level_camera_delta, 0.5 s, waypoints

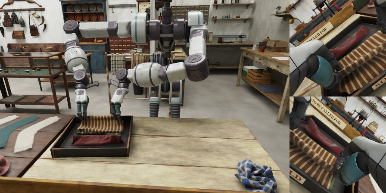R -374 529 1042, -1 98 -20, 13 -20 -97, 0, tips 22 50 152, 30 69 154, 6 65 153. L -169 526 1033, 0 99 -11, 15 11 98, 0, tips 22 -51 152, 29 -69 154, 6 -66 153. Base. Camera 1402, -1 36 93, 100 2 0

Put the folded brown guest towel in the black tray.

R501506513498500500500t502517493i499484494m500497499 L500507513t502482493i499515494m500503498 B500499500
